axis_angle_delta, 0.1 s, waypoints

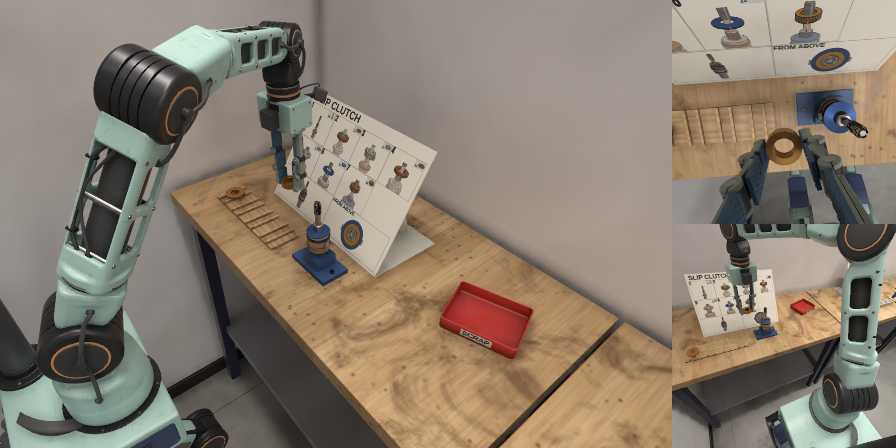R 491 172 194, 0 -1 -100, 20 -98 1, 39. Base. Camera 63 -564 722, 47 63 -61, 80 -60 0

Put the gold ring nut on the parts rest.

position: -1.0 12.0 -5.0; rotation: 0.08 -0.07 -0.99 7.4; gripper: 2.2
base: 0.0 0.0 0.0
